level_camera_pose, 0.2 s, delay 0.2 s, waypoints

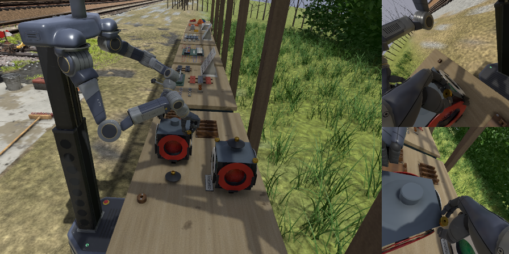R 17 626 1084, 1 100 0, 68 0 73, 32, tips 15 23 124, 24 70 125, 7 71 125, -10 40 66, -22 39 59. L -134 625 1246, 1 100 0, 27 0 96, 17, tips 16 -32 124, 24 -63 126, 5 -63 125, -10 -42 56, -22 -42 51. Base. Camera 841, 2 48 87, 100 -5 0
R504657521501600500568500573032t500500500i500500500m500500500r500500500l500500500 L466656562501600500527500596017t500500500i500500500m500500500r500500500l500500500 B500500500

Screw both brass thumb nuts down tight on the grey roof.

R505657521500600500493500600032t499501500r500500499 L467656561500600500592500539002t501479493i498512496m500510496l501501501
